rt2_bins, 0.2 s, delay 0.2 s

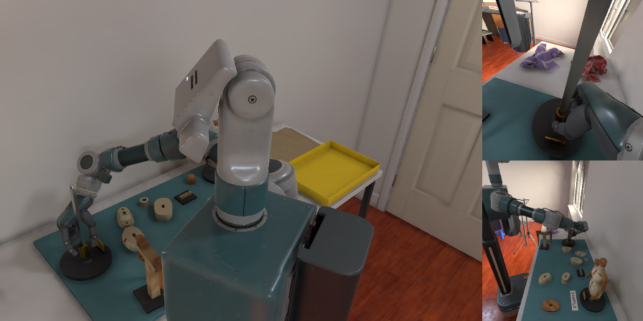R 561 -147 72, -42 18 -89, 38 92 1, 22, tips 15 21 125, 15 72 126, 7 44 66, -10 41 59, -22 41 53. Base. Camera -131 436 891, 33 -78 -54, -90 -42 5

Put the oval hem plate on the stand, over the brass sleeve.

0 128 128 130 128 128 128 195 128 128 128 128 128 128 128 128 129 128 128 129 128 127 130 128 128 128
